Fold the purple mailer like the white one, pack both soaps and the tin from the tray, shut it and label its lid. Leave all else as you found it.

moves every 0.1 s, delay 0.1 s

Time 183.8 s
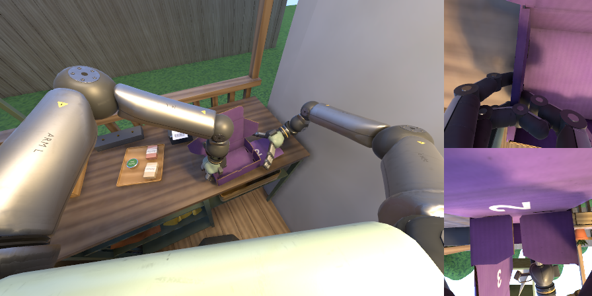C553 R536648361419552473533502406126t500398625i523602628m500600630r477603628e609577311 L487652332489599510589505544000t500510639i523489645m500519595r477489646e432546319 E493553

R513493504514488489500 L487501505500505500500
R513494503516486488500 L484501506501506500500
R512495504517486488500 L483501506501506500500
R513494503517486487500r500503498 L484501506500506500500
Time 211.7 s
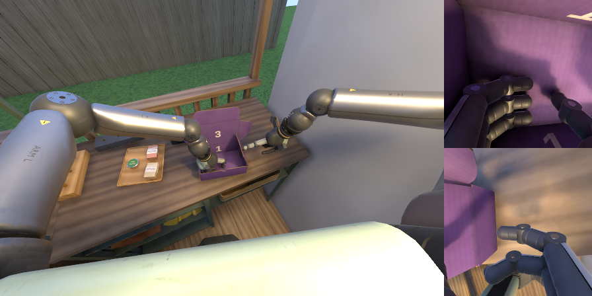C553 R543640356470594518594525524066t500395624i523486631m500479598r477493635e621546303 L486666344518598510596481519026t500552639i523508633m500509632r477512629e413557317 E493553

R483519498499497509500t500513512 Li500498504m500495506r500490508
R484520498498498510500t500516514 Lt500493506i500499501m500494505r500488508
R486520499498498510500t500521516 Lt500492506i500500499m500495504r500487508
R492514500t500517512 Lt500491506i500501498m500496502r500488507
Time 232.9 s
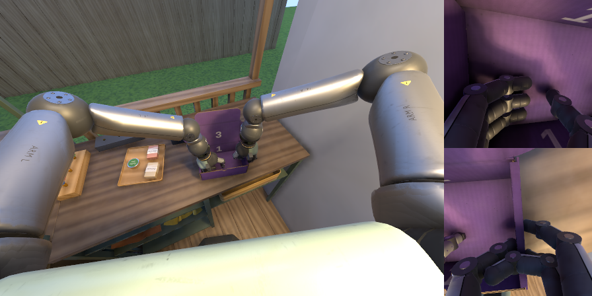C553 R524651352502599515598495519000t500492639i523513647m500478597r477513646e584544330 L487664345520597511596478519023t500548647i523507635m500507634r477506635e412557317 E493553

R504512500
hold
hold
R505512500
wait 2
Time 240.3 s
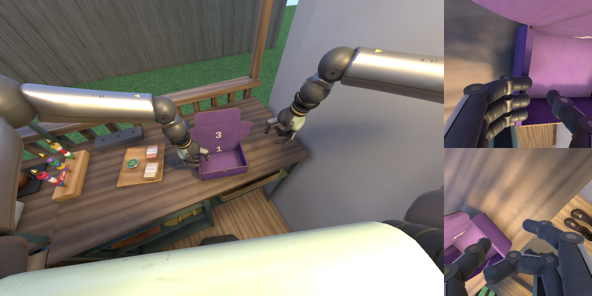C553 R555619358485598510587518455006t500455645i523515647m500479598r477514647e620536302 L469645342517598505596482520023t500548645i523507635m500507634r477507635e397543309 E493553

R506493506498518500500e498494501
R506493506498517500500e497494502
R503496503499510500500
hold
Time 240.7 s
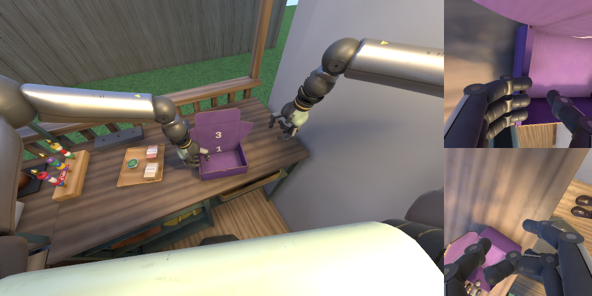C553 R558616361487599511573517434006t500455645i523515647m500479598r477514647e620535302 L469646342517598505596482520023t500548645i523507635m500507634r477507635e397544309 E493553

hold
R499500499
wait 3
R498500498
hold
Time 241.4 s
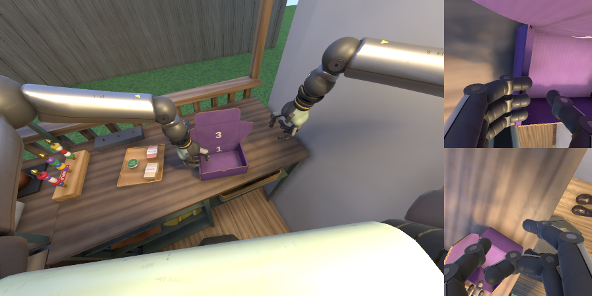C553 R558616361487599511572517433006t500455645i523515647m500479598r477514647e620535302 L469646342517598505596482520023t500548645i523507635m500507634r477507635e397544309 E493553

hold
hold
L500504499
L501507499
L501508499
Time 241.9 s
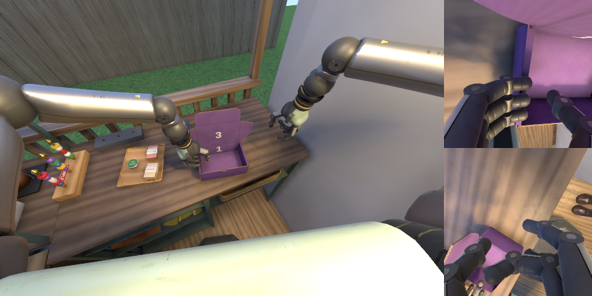C553 R558616361487599511572517433006t500455645i523515647m500479598r477514647e619535302 L469646342517598505596482520023t500548645i523507635m500507634r477507635e397544309 E493553

L500507499
L499508499i500499500m500499501r500497502
L499510499m500498503r500496504
R500501500 L500511499i500497502m500496504r500493506
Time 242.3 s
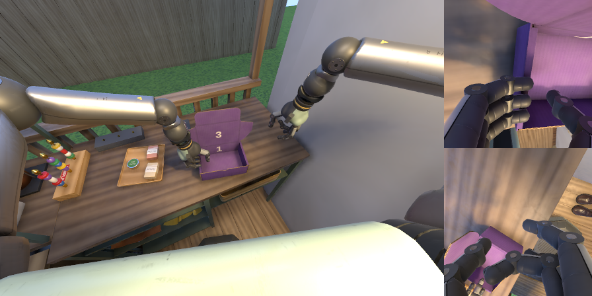C553 R558616361487599512572517433006t500455645i523515647m500479598r477514647e620535303 L469647343517598506596482520022t500548645i523508633m500509633r477509632e397545310 E493553

L500512499i500495504m500494506r500492507
R500501500 L500512499i500493506m500493507r500490508
Li500491507m500491507r500489508
hold
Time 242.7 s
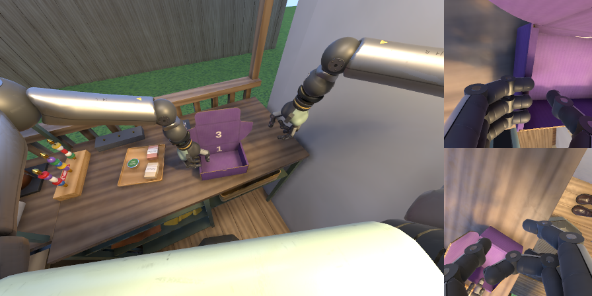C553 R558616362487599512572517433006t500455645i523515647m500479598r477514647e619535303 L469648343518598506596481520021t500548645i523509633m500509632r477510631e397545310 E493553

Li500498502m500497503r500496504
Li500497504m500496505r500495506
L499510498i500496505m500495505
L500501499i500494506r500492507
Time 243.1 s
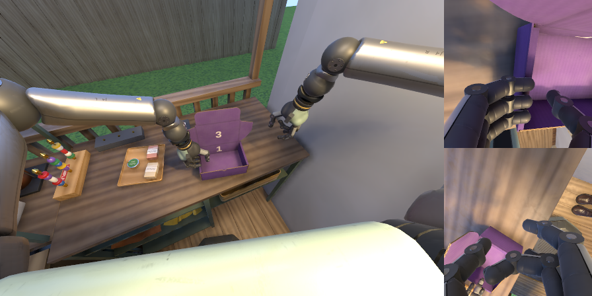C553 R558616362487599512572517433006t500455645i523515647m500479598r477514647e619535303 L469648343518598506596481520020t500548645i523509632m500510632r477511631e397545310 E493553

L498491499i500492506m500491506r500490507
L492479501499499501500i500491506m500490507r500488508
L481473501498495501500i500498500m500498501r500496502
L465481501497489501500i500503497m500503498r500503498
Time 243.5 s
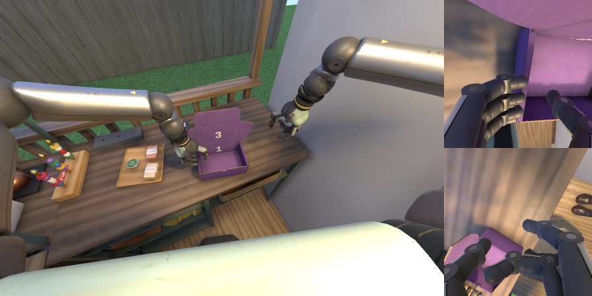C553 R558616361487599511572517433006t500455645i523515647m500479598r477514647e619535302 L466641343517598505596483522029t500548645i523502639m500501639r477500639e395542308 E493553

L452492502495484501500i500505496m500506496r500507496
L447499503494482501500i500504497r500506496e476494481
L447500503495482501500m500503498
L447499503495481501500
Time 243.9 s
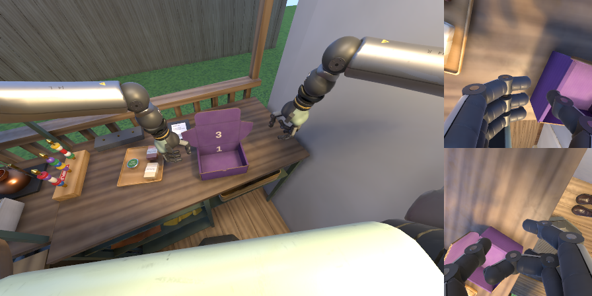C553 R558615361487599511572517433006t500455645i523515647m500479598r477514647e620535302 L447637345514599501588487545024t500548645i523506635m500506635r477506635e385539300 E493553

L448499502494481501500
L447500502494481500500
L448500503495482499500
L448500503495482499500
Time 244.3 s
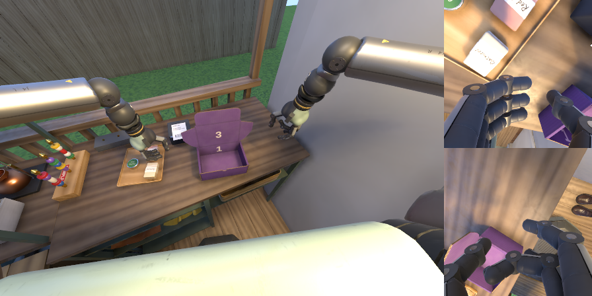C553 R558615361487599511572517433006t500455645i523515647m500479598r477514647e620535302 L423637346515599497571492570023t500548645i523506635m500507635r477507635e375540291 E493553

L448500502495482499500e490497487
L448500502495482499500
L449500503495482499500
L451502502495483498500
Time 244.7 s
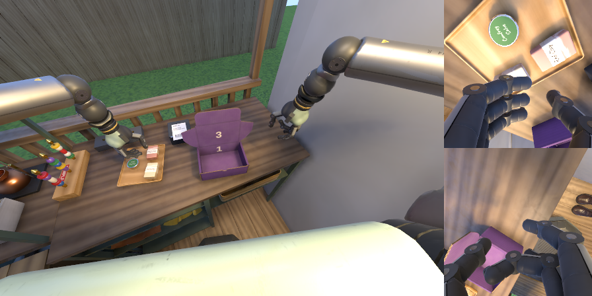C553 R558615361487599511572517433006t500455645i523515647m500479598r477514647e620535302 L401636348518598494549497587023t500548645i523506635m500507635r477507635e369541285 E493553

L459508501496486498500
L475520501498491499500
L490525500500496500500
L498516499
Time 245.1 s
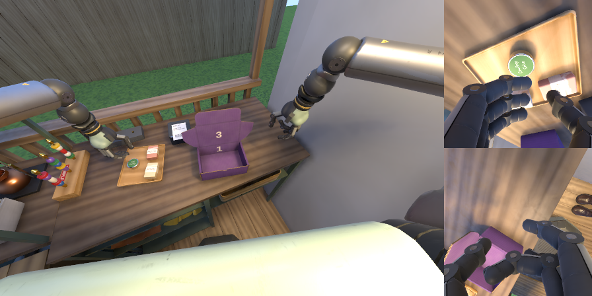C553 R558615361487599511572517433006t500455645i523515647m500479598r477514647e620535302 L386642348522597492533500595023t500548645i523506635m500507635r477507635e368545284 E493553

L500504499
hold
hold
hold
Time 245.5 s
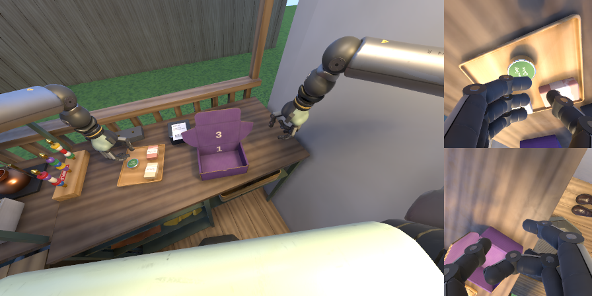C553 R558615361487599511572517433006t500455645i523515647m500479598r477514647e620535302 L385644348522597493532500595023t500548645i523506635m500507635r477507635e368546284 E493553

hold
L502500500
hold
hold
hold
